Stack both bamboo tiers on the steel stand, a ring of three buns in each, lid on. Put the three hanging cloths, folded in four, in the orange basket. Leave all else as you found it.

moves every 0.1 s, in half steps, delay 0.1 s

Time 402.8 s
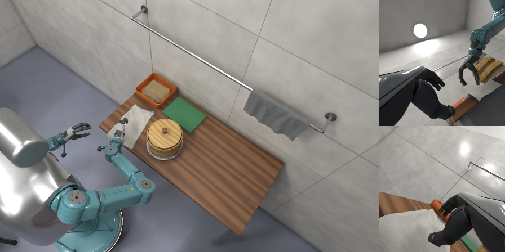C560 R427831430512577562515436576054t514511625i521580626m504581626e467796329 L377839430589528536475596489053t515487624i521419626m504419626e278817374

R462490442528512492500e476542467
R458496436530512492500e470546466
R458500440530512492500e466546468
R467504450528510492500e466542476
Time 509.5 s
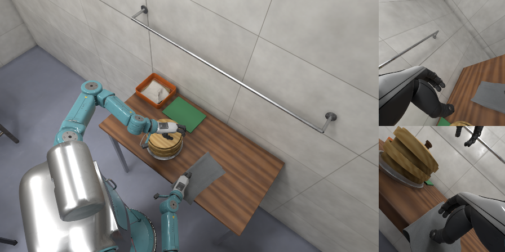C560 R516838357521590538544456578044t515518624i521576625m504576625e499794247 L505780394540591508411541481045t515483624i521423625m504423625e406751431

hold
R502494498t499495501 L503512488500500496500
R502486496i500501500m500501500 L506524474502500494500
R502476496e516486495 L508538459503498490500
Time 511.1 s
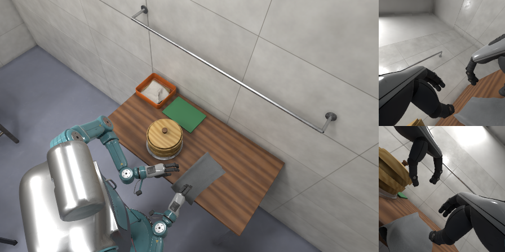C560 R517825337547559565535419548049t515515624i521579625m504579625e474802224 L500813358578560521442580485047t515484624i521422625m504422625e410792406

R492508470523506481500t500499500i500501500m500501500e497496490 L482540465505500476500
R494508472525504480500e510494495 L482540469505500478500
R494508474525504480500 L484538471507500478500
R493512476525504480500 L484536473507500478500
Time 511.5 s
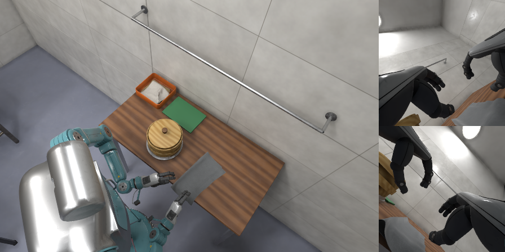C560 R516826331558537573523407530051t515514624i521580625m504580625e474802223 L496821350588542523459591489047t515484624i521422625m504422625e410798398

R493514476523504481500 L484536473507500478500
R495516480521504483500 L487530477505500478500
R495516482519504487500 L489526483505500482500
R495514488515504489500 L491520489503500486500
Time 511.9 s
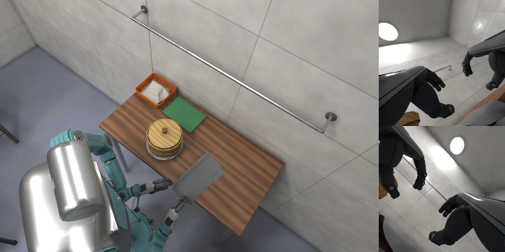C560 R515829327563520575513402516051t515514624i521580625m504580625e474803228 L494826346593529524472596493047t515484624i521422625m504422625e411802389

R496510492511502491500 L494514492501500490500
R498506496 L496508496502500496500
hold
hold
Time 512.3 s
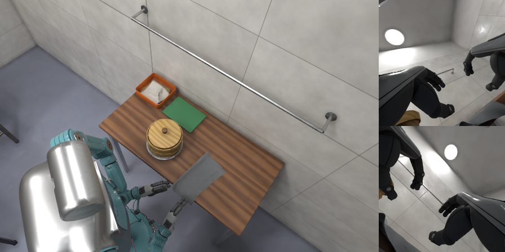C560 R514830326564514576509401511051t515514624i521580625m504580625e474804231 L493828345594524524476597494047t515484624i521422625m504422625e411803386

hold
R500506500 L502504500
R500518500e516514503 L502518500e484524493
R500536500e528528502 L500536500e469546488
R502550500e526540504 L498550500e469556488
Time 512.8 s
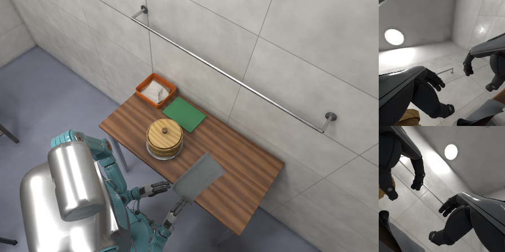C560 R514834326564514576510401510051t515514624i521580625m504580625e476807231 L493832345594525524476597494047t515484624i521422625m504422625e408808385

R502500500500500500500 L500500500e502498500
hold
hold
L502500500
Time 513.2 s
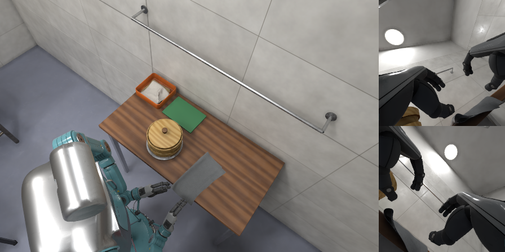C560 R514833326564514576510401510051t515514624i521580625m504580625e476807232 L493832345594524524476597494047t515484624i521422625m504422625e408808385

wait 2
R500498500500504500500 L500498500498500504500
R498494502500508500500 L500492502498500508500
R494492506500514500500 L498488502497500512500
R493490508500518500500 L496486504497500514500
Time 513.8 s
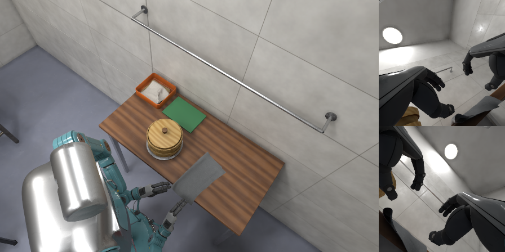C560 R514833326567514573510401510051t515514624i521580625m504580625e474808232 L493831345593528524472596493047t515484624i521422625m504422625e407807387

R493492508500520500500 L498486504495500516500
R493494508500520500500 L500488504495500516500
R494498508500522500500 L498492504497500514500
R494500508500522500500 L496496502497500512500
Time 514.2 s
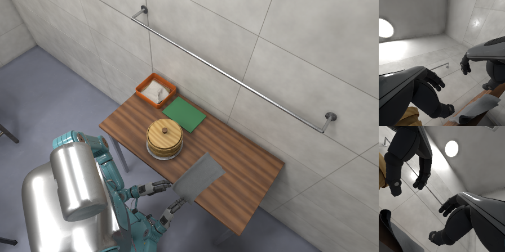C560 R513831328577514563511401508051t515514624i521580625m504580625e469810236 L492829346589540523461592490047t515484624i521422625m504422625e404805391

R494502508500520500500 L498496502497500512500
R494504508500520500500 L500498502497500512500
R494506508498520500500 L500500504497500510500
R496506508498518500500 L498500502497500510500
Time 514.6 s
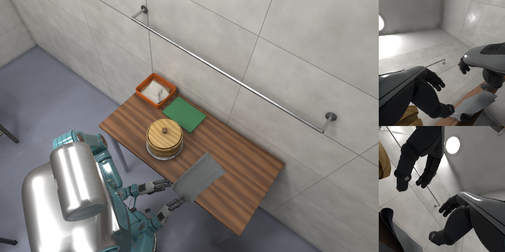C560 R512832329585514550512401507051t515514624i521580625m504580625e463812243 L492829346585548522453588488047t515484624i521422625m504422625e403805392

R496506506500516500500 L498498502498500508500
R496506506500512500500 L500498502500500506500
R498504504
L500500500
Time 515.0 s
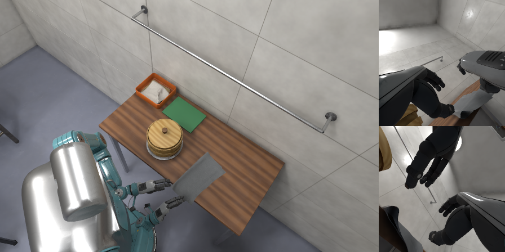C560 R511833330590514541513401506051t515514624i521580625m504580625e460812248 L492829347582553521449585487047t515484624i521422625m504422625e402804393

hold
hold
R500504500 L500504500498500500500e492506496
R500516500e514512501 L500514500e460526476
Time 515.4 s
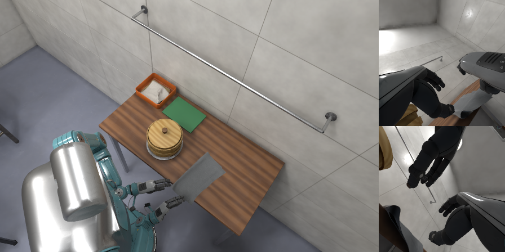C560 R511833330590514541513401506051t515514624i521580625m504580625e460813248 L492829347582553521449585487047t515484624i521422625m504422625e401805393

R500530500e526528502 L500530500e437546460
R500538500e528538500 L500540500e437554456
R500536500e522538499 L500536500e452550461
R502522500e516526501 L500522500e462532466
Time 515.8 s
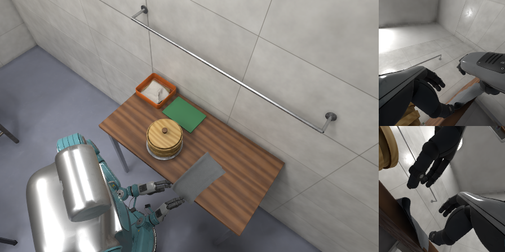C560 R511841330590514541513401506051t515514624i521580625m504580625e465819248 L492836347582554521448584486047t515484624i521422625m504422625e390815384

Re510510501 Le474514474
hold
hold
hold
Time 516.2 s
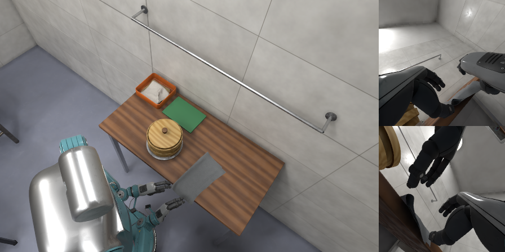C560 R511842330590514541513401506051t515514624i521580625m504580625e467820248 L492837347582553521449585486047t515484624i521422625m504422625e386816381

hold
R498510500 L500508500
R498520502 L502514502502500500500
R500524502 L502516502
R500526502 L502516502
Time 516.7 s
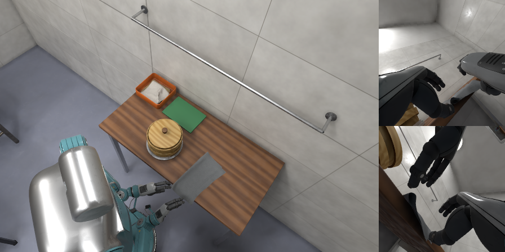C560 R511844330590514541513401506051t515514624i521580625m504580625e466821250 L492839347582553522449585487047t515484624i521422625m504422625e387817381

R500526502 L502518502
R500522502 L502516502
R500514502 L502510502
hold
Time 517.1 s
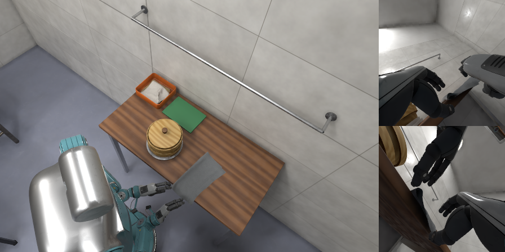C560 R511849331590514541513401506051t515514624i521580625m504580625e465821254 L492842347582553522449585487047t515484624i521422625m504422625e388817381

hold
hold
R504500500 L502500500
R508500502 L504500502
R510500503 L508502502
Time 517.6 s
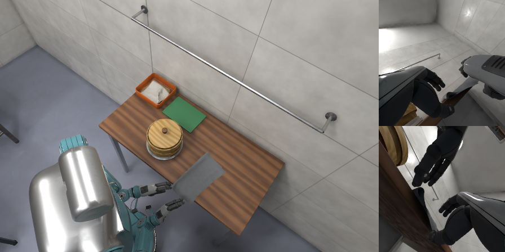C560 R512849331590514541513401506051t515514624i521580625m504580625e466821255 L493842347582553522449585487047t515484624i521422625m504422625e388817381

R510500503 L508502502
R512500503 L508500504
R512500503 L508500504
R510500505 L510502501
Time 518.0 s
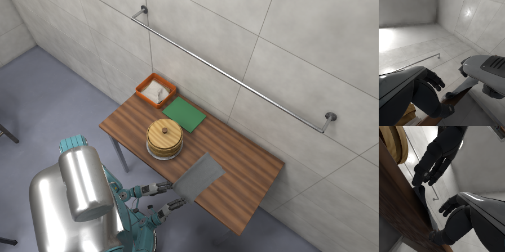C560 R514849332590514541513401506051t515514624i521580625m504580625e467820256 L494843348582553522449585487047t515484624i521422625m504422625e390817381

R510498505 L508502502
R510498505 L508500504
R510500505 L510500503
R510500505 L510500501
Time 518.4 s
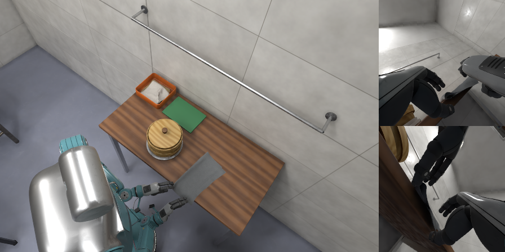C560 R516849333590514541513401506051t515514624i521580625m504580625e468820257 L496843349582553522449585487047t515484624i521422625m504422625e391817380

R510500505 L510502501
R510500505 L510502503
R510500505 L510500503
R510500507 L510500503
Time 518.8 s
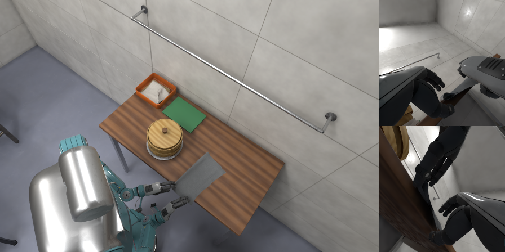C560 R519849334590514541513401506051t515514624i521580625m504580625e469820259 L499843349582553522449585487047t515484624i521422625m504422625e392818380

R508498507 L510500503
R508498507 L510502503
R506500506 L510500503
R504500504
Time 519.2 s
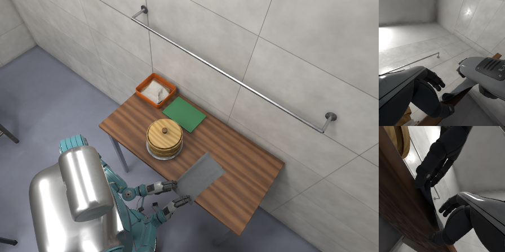C560 R521849335590514541513401506051t515514624i521580625m504580625e470819260 L501843350582553522449585487047t515484624i521422625m504422625e394818380

L502500502
hold
hold
R502496500t500502500i500499500m500499500 L502500500t500498500i500501500m500501500
R502490502t501508500i500496500m500498500 Lt501492499i500504499m500503499
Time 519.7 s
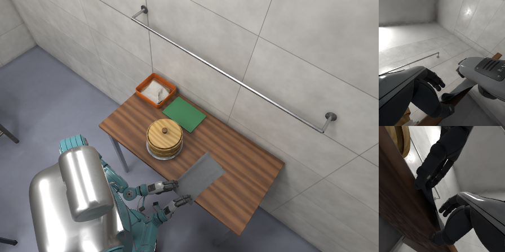C560 R521849336590514541513401506051t515514624i521580625m504580625e470819260 L501843350582553522449585487047t515484624i521422625m504422625e394818380

R502488502t500505500i500495500m500495500 L502500500t500495500i500505500m500505500
R500488500t500504500i500495500m500495500 Lt500496500m500505500
R500488500t500503500i500495500m500495500 Lt500497500i500503500m500504500
R498490498t500503500i500496500m500495500 Lt500497500i500504500m500505500
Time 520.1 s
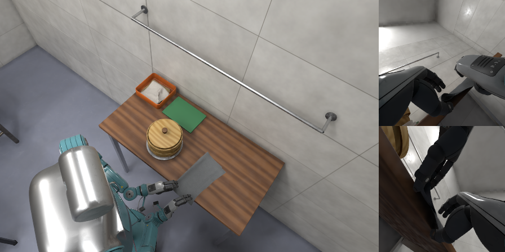C560 R521846336590514541513401506041t515519624i521575625m504575625e471819258 L502843350582553522449585487037t515478624i521427625m504427625e394818380

R496492496t500503500i500496500m500495500 Lt500497500i500504500m500505500
R496494496t500505500i500494500m500493500 Lt500495500i500506500m500505500
R496496494t500509500i500496500 Lt500497500i500504500m500505500
R496496494t500510500i500494500m500495500 Lt500495500i500506500m500505500
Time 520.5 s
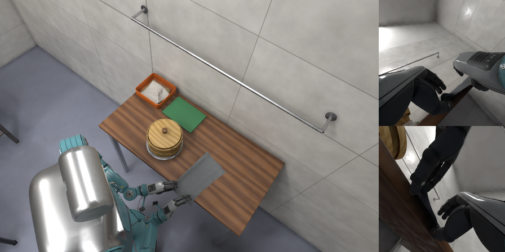C560 R520845335590514541513401506027t515525624i521568625m504567625e470820256 L502843350582553522449585487025t516474624i521433625m504433625e394818380

R496498494t500509500m500495500 Lm500505500
R496498496t500503500i500496500m500495500 Li500504500m500505500
R496498496t500503500i500496500m500495500 Lt499497500i500504500m500505500
R496500496t500503500i500496500m500495500 Lt499496500i500504500m500505500
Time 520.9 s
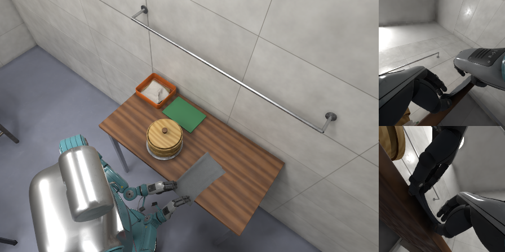C560 R520844334590514541513401506015t516533624i521563625m504562625e470820254 L502843350582553522449585487017t516471624i521437625m504439625e394818380

Ri500495500m500495500 Li500504500m500505500
R498502498t499504500i500495500m500495500 Lt500496500i500505500m500505500
Rt499504500i500495500m500495500 Lt500496500i500505500m500505500
Rt500504500i500495500m500494500 Lt500496500i500505500m500505500
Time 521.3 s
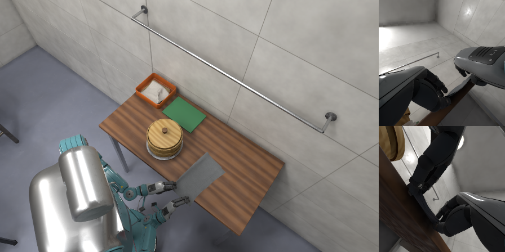C560 R519844334590514541513401506006t515536624i521558625m504556626e470820254 L502843350582553522449585487008t515466624i521443625m504444626e394818380

Rt500504500i500495500m500494500 Lt500496500i500505500m500506500
Rt500504500i500495500m500494500 Lt500496500i500505500m500506500
Rt500505500i500494499m500494499 Lt500495500i500505499m500506499
Rt500507500i500493499 Lt500494500i500506499
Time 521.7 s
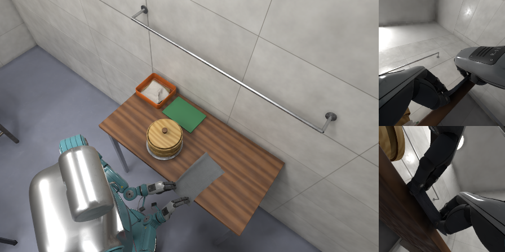C560 R519844334590514541513401506000t515538625i522554626m504551627e470820254 L502843350582553522449585487000t515463625i521448626m504449627e394818380

Rt500507498i499495499 Lt500493500m500502499
Rt501516494i498490496m501493496 Lt501491497i500505498m500505498
Rt502523491i498485494m501490495 Lt502483494i499511496m500508496
Rt502525490i498484493m501490495 Lt503476490i498516494m501510495
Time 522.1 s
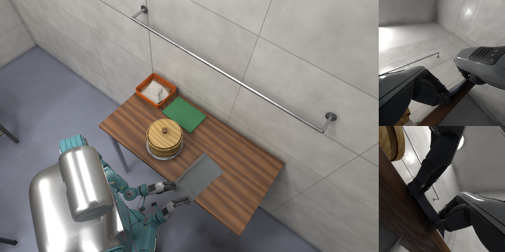C560 R519844334590514541513401506000t515538626i521551626m503549626e470820254 L502843350582553522449585487000t515462626i522449626m504450627e394818380

Lm501510495
Ri496485493
Ri494487494
hold
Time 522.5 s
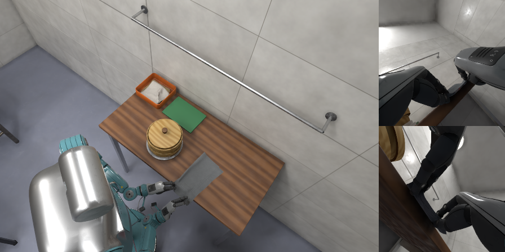C560 R519844334590514541513401506000t516541625i526550626m502547625e470820254 L502843350582553521449585487000t514462625i520450626m502452626e394818380

Lt503482494i500511496m503506497
Ri497485494 Lt502487496i500508497m502504498
Lt502489496i500507497
Lt501487496
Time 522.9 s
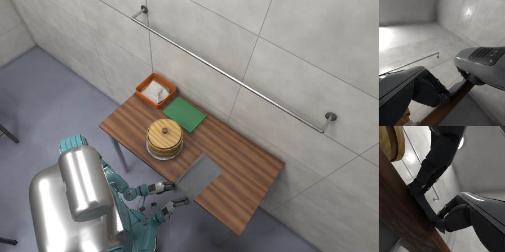C560 R519844334590514541513401506000t516541625i523551626m502547625e470820254 L502843350582553522449585487000t515463626i522450625m504452626e394818380

Lt501485495i499507497
Rt501523491 Lt501484495i498507497m501505497
R502494500e500494504 L500494502t502483495i498508497m501506497e498494498
R502482500e500482504 L500482502t502482494i499509496e494484496
R502468500502500498500e500466504 L500468500t502481494i499510496e494470492
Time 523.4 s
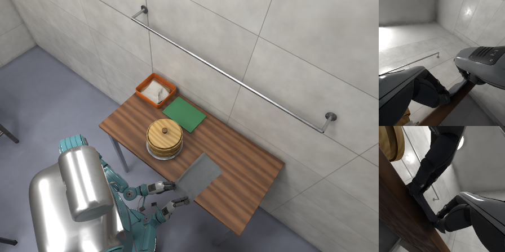C560 R519843334590514541513401506000t516541625i523551626m502546625e470818254 L502841350582553522449585487000t514463625i521450626m503452626e394817380

R500456498e500458502 L500456498t502480493e492462493
R500446500e502454494 L500446500t502480493i498512495m501507497e490458493
R502448500e502456494 L498448500t502479492i498514494m501507496e490458495
R502454500e498456498 L498454500t503478492e494458494
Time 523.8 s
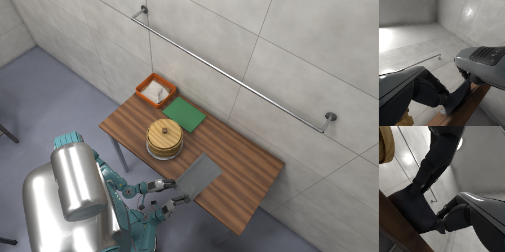C560 R519832334590513541512401505000t516541625i523551626m502546625e470809253 L502831350582553522449585487000t514462625i521449626m503452626e392808378

R500458498e496456502 L500458500t503477492i499515494m502507496e496458494
R500460498e496454502 L500460500t503476491i502516494m502508496e496458496
R500460500e498456502 L500460500e496458496
R500460500e498456502 L500460502t502476490e496458496
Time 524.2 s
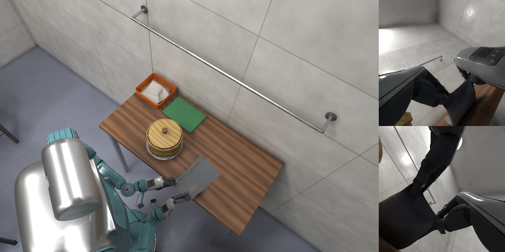C560 R519822334590513541512401505000t516541625i523551626m502546625e469800254 L502821350582553521449585487000t514462625i517449625m504452626e392799377

R502460500e498456502 L500460502e496458496
R502458500e498456502 L498458500e496458496
R502458500e498456502 L498460500e496458496
R500460500e498456502 L498460500e496458496
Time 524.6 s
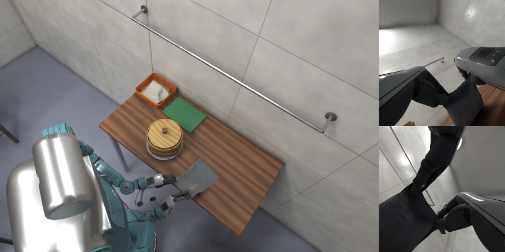C560 R519813334590513542512401505000t516541625i523551626m502546625e469790254 L502812350582553522449585487000t515462625i517449625m504453626e391790376

R500462500e496456502 L500462500e496458496
R502466500e496456506 L500466500e498458494
R502476498e495460512 L500476500e500462494
Re496476508 L498488500e500478496
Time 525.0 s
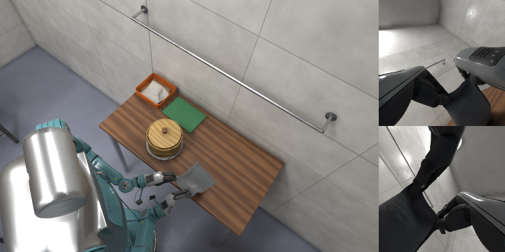C560 R519807334590513542512401505000t516541625i523551626m502546625e468781256 L502806350582553521449585487000t515462625i517449625m504453626e391782375

R500498500498502502500 Le498494500
hold
R502498500500500500500
hold
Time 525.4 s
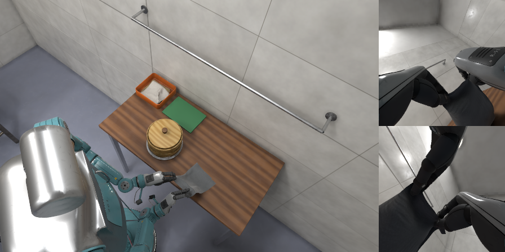C560 R519807334590514541513401506000t516541625i523551626m502546625e468781256 L502806350582553521449585487000t515462625i517449625m504453626e391781375

hold
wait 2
R504494504498498504500 L502494506500502502500
R508486507496494506500 L507488510498502504500
R511478511493490510500 L509480513498504504500
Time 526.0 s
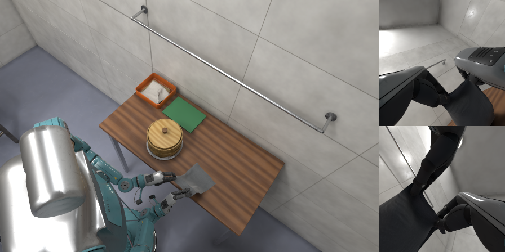C560 R520806335589517543515401507000t516541625i523551626m502546625e469780254 L502805351581554521447584487000t515462625i517449625m504453626e390781376

R513474513491486513500 L511476515498504506500
R513472515491486515500 L513472517498504508500
R513470515491486515500 L511472517498504508500
R511470515491484515500 L511474517498506506500
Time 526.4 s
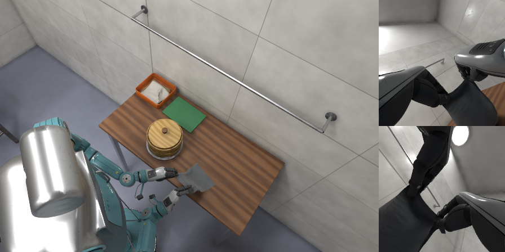C560 R522802338583527548523404514000t516541625i523551626m502546625e474779245 L505800354579558518443581487000t515462625i517449625m504453626e390780379

R509470513491484515500 L511474515498506506500
R511470511491486515500 L511474513498504508500
R511470509491486515500 L511472511498502508500
R508470507489486515500 L511472511499502510500
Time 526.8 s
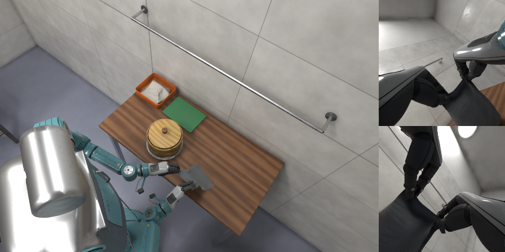C560 R524795341573541555532409525000t516541625i523551626m502547625e478777238 L507794357576563514438577488000t515462625i517449625m504452626e391779382

R508470507487488515500 L509474513499500512500
R509470509487490515500 L509474511499500512500
R511470509487490515500 L509474509497500512500
R510470505487488515500e531480486 L509474509497500512500
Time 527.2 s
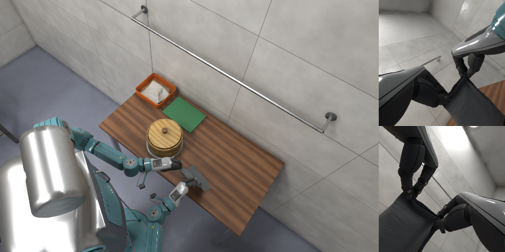C560 R525790343563554556540416537000t516541625i523551626m502547625e482774234 L509789359570570513431572487000t515462625i517449625m504452626e395777387

R508470506487488513500e537476488 L508472507499500512500
R508470504487490513500e540472492 L508472507499500512500
R506468504487490515500 L508472507499500512500
R506466502487490515500 L508468507499500512500
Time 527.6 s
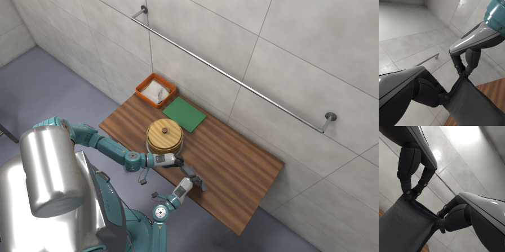C560 R526783344552565555544424548000t516541625i524551626m502547626e490769232 L510783361564576512425565487000t515462625i517449625m504452626e400774392

R506464500485494515500 L508466507499500512500
R506462500483496515500 L510464507497500512500
R506460500483498515500 L510460507497502514500
R506456498483498517500 L510458505499502514500
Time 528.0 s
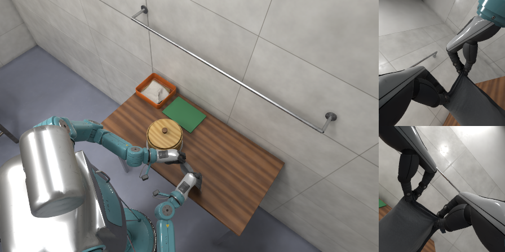C560 R527776344543576549550435558000t516541625i524551626m502547626e499761233 L512776362557582509419558486000t515462625i517449625m504452626e408771395

R504454498483500517500 L510456503499502514500
R502452494483502515500 L508454502499504514500
R499452490485506513500e537460520 L506452498499506512500
R495454484487508511500 L504454494499508510500
